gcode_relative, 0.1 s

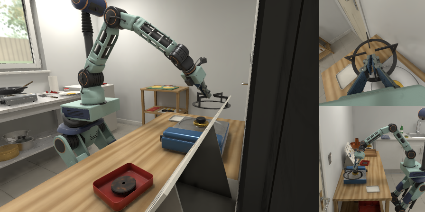R 667 127 194, 39 59 -70, 84 -54 1, 3. Base. Camera 753 -789 354, -35 91 -24, 93 36 -2

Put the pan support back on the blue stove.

G91 G1 X-7.7 Y-22.1 Z0.5 A-0.4 B0.1 C-2.9 S0.0
